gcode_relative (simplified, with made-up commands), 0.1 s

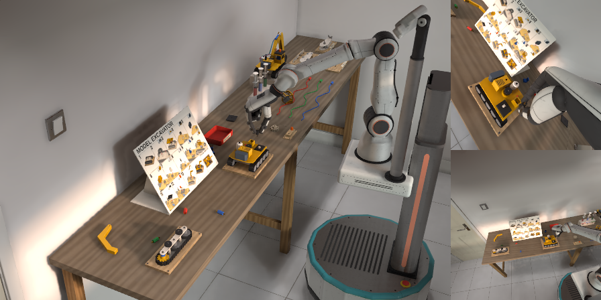R 564 199 146, -1 -1 -100, 94 33 -1, 0, tips 21 50 176, 23 78 178, 9 65 89, -14 61 80, -31 59 72. Base. Camera -134 2365 1447, 31 -79 -53, -93 -37 0

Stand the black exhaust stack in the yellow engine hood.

G91 G1 X7.5 Y20.8 Z4.0 A-0.2 B-0.1 C-2.2 S0.0
